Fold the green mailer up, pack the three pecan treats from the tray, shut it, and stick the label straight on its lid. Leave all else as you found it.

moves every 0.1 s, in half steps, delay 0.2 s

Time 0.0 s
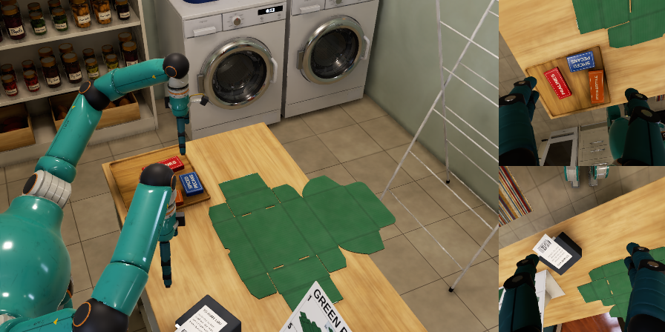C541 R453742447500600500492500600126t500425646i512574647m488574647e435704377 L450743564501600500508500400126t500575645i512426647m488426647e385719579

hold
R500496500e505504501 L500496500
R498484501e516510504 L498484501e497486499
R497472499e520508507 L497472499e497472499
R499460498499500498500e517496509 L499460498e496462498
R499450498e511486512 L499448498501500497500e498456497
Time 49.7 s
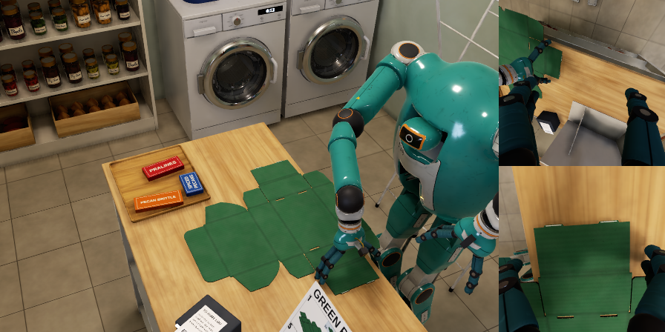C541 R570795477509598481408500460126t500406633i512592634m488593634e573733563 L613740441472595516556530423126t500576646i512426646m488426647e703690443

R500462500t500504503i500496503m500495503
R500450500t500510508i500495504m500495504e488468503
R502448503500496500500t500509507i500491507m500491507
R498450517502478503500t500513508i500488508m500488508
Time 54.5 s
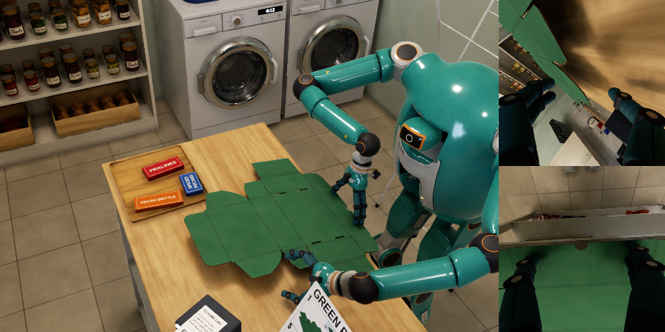C541 R578798543484598491541498409126t500424645i512574647m488574647e546732611 L524785468432549554481559422079t500549645i512452646m488452646e636738447

L466502561e467494519
R501502502 L475502544t500495500i500505500m500505500
R500492500499500503500t500501501m500498500 L485504522501502502500t500494500
R497478499497500506500 L492500507504504502500i500505500m500505500
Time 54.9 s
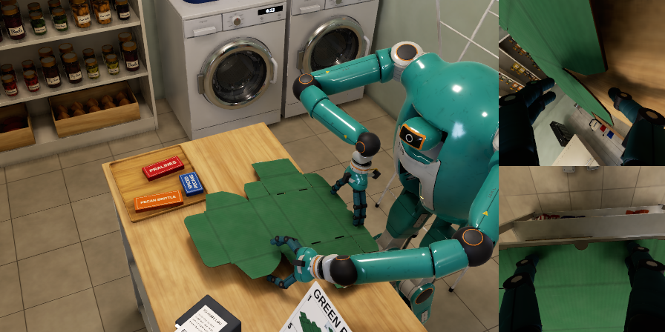C541 R578798543484598491541498409126t500425645i512574647m488575647e546732611 L517786480432549554481559421079t500549645i512452646m488452646e630738451

R488462495492500514500 L495502499507506500500t500500501i500505500m500505500
R476450491486500524500t500501500m500501500 L491502501510506501500t500501500i500505500m500505500
R455450482481500536500 L491502501509508504500t500496500i500502500m500503500
R439460475478498545500t500499500 L493504500509508504500t500483498i500510499m500510499
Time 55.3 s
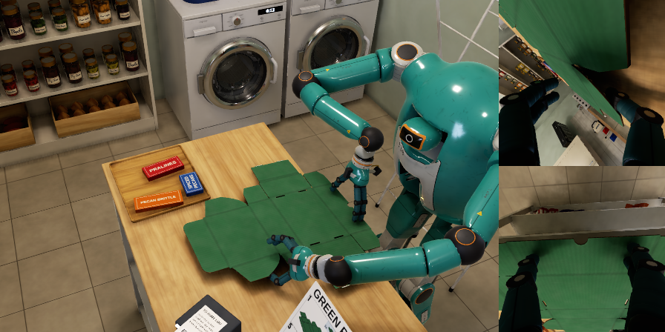C541 R576792542477596487541497409126t500425646i512574647m488572647e546730611 L514786482433547558478562424069t500545646i512459646m488458646e627741454

R430490471473496550500 L490504499510508501500t500470494i500519497m500519497
R430520471474496547500t500499500 L490504499510508501500t500469491i500523495m500522495
R447534480480498534500 L488502500508508502500t500511502i500494501m500494501
R467536487489498520500 L491502501508508502500t500525505m500486503
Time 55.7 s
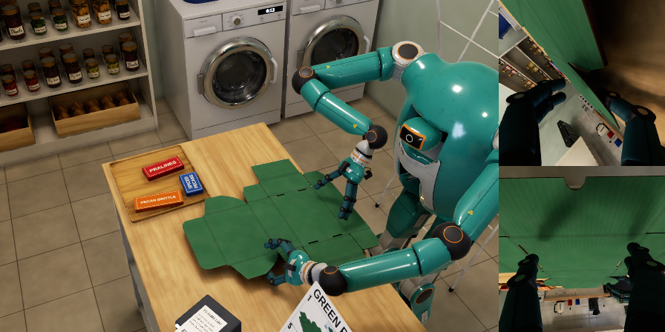C541 R562786536447580470544495410126t500424646i512574647m488574647e545726611 L513786482436541565472567431034t500523642i512472645m488472645e622744460

R484536493494498510500 L494502501508506502500t500530505
R495534499 L499504503505504501500t500518501
R498526501 L502502503503502501500t500510500e478494531
R500522500 Lt500505500e492498514
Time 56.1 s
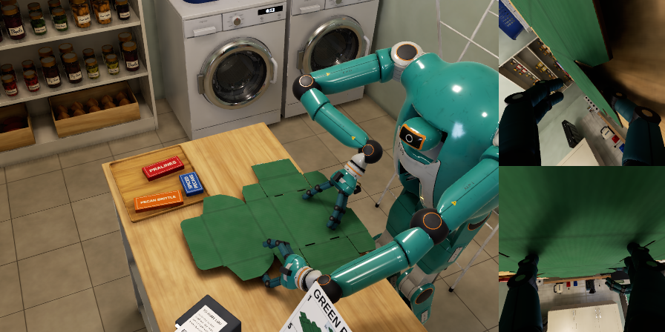C541 R555793533438569463546494411126t500424646i512574647m488574647e546732612 L511787483439535571467570437063t500544646i512464646m488464647e612744471

Rt500501500 L499506498t500502500i500499500
Rt500502500 Lt500499500
Rt500503500 Lt500498500
R499520503i500499499 Lt500497500
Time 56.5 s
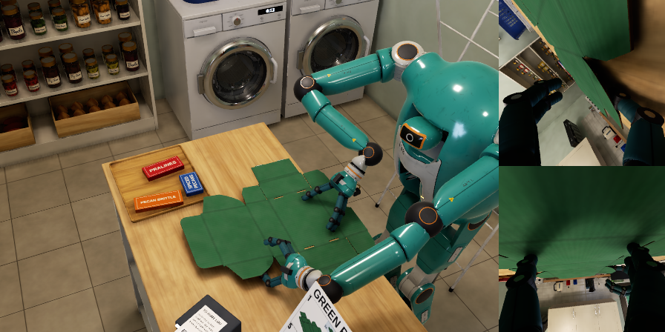C541 R555794533437568463546494411126t500423645i512574647m488574647e547733612 L512786483439534571466570437067t500547646i512463646m488463647e609743476

Rt500504501 Lt500497500
Lt500498499
Rt500505502 Lt500498499
Ri500498501 Lt500498500
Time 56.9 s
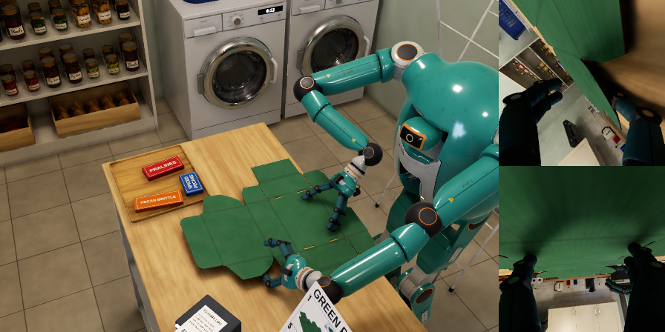C541 R555794533437568463546494411126t500423644i512575645m488574647e547734611 L512787483439535571467570437063t500542646i512462646m488463647e609743476

Ri500498502 Lt500498500
Rt500506503 Lt500498500
Rt500506503i500497502 Lt500497500
Rt500506503
Rt500506503 Lt500497500
Rt500507503 Lt500497500
